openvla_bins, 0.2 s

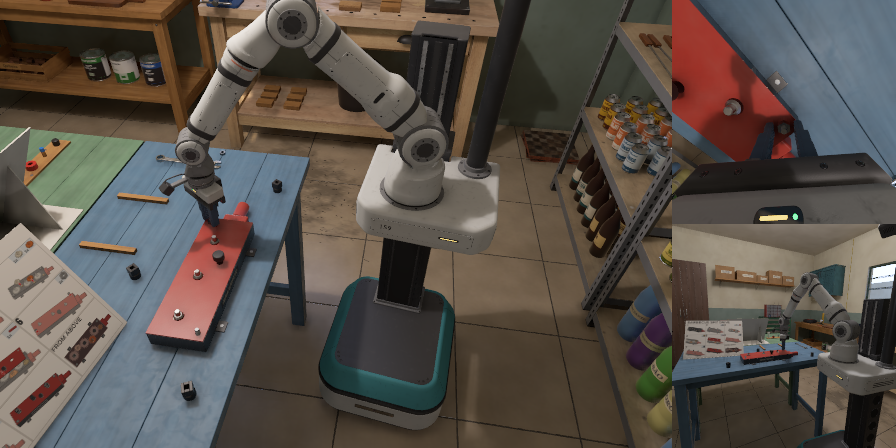R -326 -15 1243, 0 73 68, -72 -48 51, 28. Base. Camera 898, 1 -73 -68

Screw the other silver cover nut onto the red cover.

127 110 122 128 120 120 84 128 128 128
